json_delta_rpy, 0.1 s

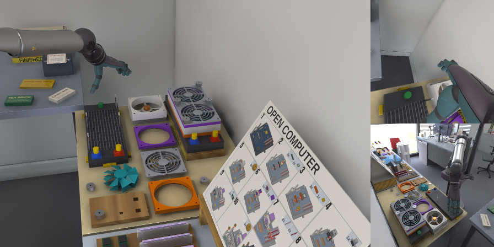R 578 346 123, 0 0 -100, 80 60 0, 96, tips 15 -36 107, 21 130 107, 4 130 109, -12 129 105, -30 120 89. Base. Camera 245 -1001 848, 36 76 -54, 91 -41 2

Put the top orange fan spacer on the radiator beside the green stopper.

{"arm": {"position": {"x": 0.5, "y": -5.3, "z": -1.0}, "rotation": {"roll": 0.0, "pitch": 0.0, "yaw": -0.5}, "thumb": {"thumb_x": 0.3, "thumb_y": 1.9, "thumb_z": 0.8}, "index": {"index_x": 0.0, "index_y": 8.2, "index_z": -6.2}, "middle": {"middle_x": 0.0, "middle_y": 8.2, "middle_z": -7.6}, "ring": {"ring_x": 0.0, "ring_y": 6.0, "ring_z": -3.7}, "little": {"little_x": -0.8, "little_y": 5.0, "little_z": -5.1}}}
